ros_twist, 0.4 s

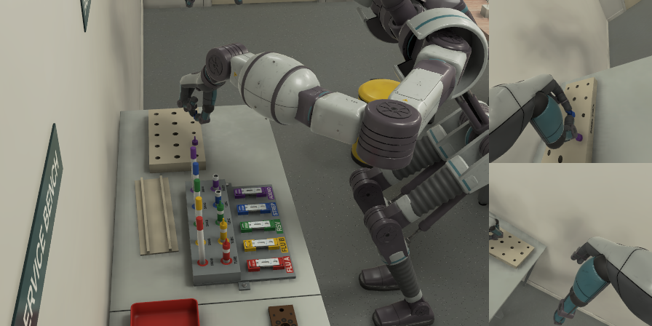R 658 -161 283, 0 0 -100, 100 0 0, 119, tips 21 -14 152, 30 130 154, 6 130 155. L 740 174 85, 16 2 -99, -56 82 -8, 1, tips 23 -41 133, 27 -70 135, 9 -54 84. Camera 792 1739 1014, -10 -82 -57, -99 11 1

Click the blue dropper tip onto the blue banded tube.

right_twist: {linear: {x: 0.000, y: 0.000, z: 0.000}, angular: {x: 0.00, y: 0.00, z: 0.00}}
right_gripper: {position: 0.119}
right_thumb: {thumb_x: 0.000, thumb_y: 0.000, thumb_z: 0.000}
right_index: {index_x: 0.000, index_y: 0.000, index_z: 0.000}
right_middle: {middle_x: 0.000, middle_y: 0.000, middle_z: 0.000}
left_twist: {linear: {x: -0.082, y: 0.196, z: 0.040}, angular: {x: 0.03, y: 0.01, z: -0.06}}
left_gripper: {position: 0.000}
left_thumb: {thumb_x: 0.000, thumb_y: 0.000, thumb_z: 0.000}
left_index: {index_x: 0.000, index_y: 0.000, index_z: 0.000}
left_middle: {middle_x: 0.000, middle_y: -0.003, middle_z: -0.011}
